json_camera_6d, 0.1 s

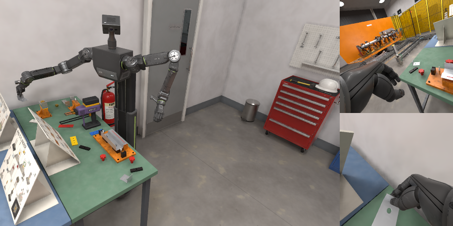R -1233 -142 1717, -17 95 26, -85 -27 45, 0, tips 12 34 104, 20 43 106, 6 45 105, -8 35 48, -18 35 43. L -112 48 1508, -40 89 20, -23 -31 92, 18, tips 12 -24 105, 17 -55 105, 3 -54 105, -10 -55 102, -23 -56 92. Base. Camera 1009, 10 -87 -49
{"right": {"position": [-1.233, -0.142, 1.717], "rotation": [-0.503, 0.140, -0.853, -0.848, -0.274, 0.455], "gripper": 0.000, "thumb": [0.012, 0.034, 0.104], "index": [0.020, 0.043, 0.106], "middle": [0.006, 0.045, 0.105], "ring": [-0.008, 0.035, 0.048], "little": [-0.018, 0.035, 0.043]}, "left": {"position": [-0.112, 0.048, 1.508], "rotation": [-0.886, -0.324, -0.331, -0.230, -0.312, 0.922], "gripper": 0.018, "thumb": [0.012, -0.024, 0.105], "index": [0.017, -0.055, 0.105], "middle": [0.003, -0.054, 0.105], "ring": [-0.010, -0.055, 0.102], "little": [-0.023, -0.056, 0.092]}, "base": [0.000, 0.000, 0.000]}

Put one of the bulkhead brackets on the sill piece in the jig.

{"right": {"position": [-1.217, -0.204, 1.705], "rotation": [-0.542, 0.127, -0.831, -0.824, -0.272, 0.496], "gripper": 0.000, "thumb": [0.014, 0.048, 0.098], "index": [0.018, 0.036, 0.103], "middle": [0.005, 0.039, 0.102], "ring": [-0.008, 0.035, 0.048], "little": [-0.018, 0.035, 0.043]}, "left": {"position": [-0.112, 0.049, 1.508], "rotation": [-0.886, -0.325, -0.331, -0.230, -0.313, 0.921], "gripper": 0.018, "thumb": [0.012, -0.024, 0.105], "index": [0.017, -0.055, 0.106], "middle": [0.003, -0.054, 0.105], "ring": [-0.010, -0.055, 0.102], "little": [-0.023, -0.056, 0.092]}, "base": [0.000, 0.000, 0.000]}
